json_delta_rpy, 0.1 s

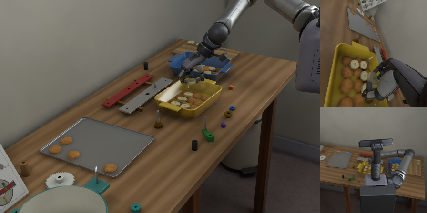R 479 6 83, 0 0 -100, 90 43 0, 17, tips 14 17 90, 14 58 91, 6 36 60, -8 34 53. Base. Camera 131 1431 822, 27 -83 -49, -95 -30 -3

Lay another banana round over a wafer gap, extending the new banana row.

{"arm": {"position": {"x": -0.2, "y": 1.9, "z": -4.3}, "grip": 0.19}}
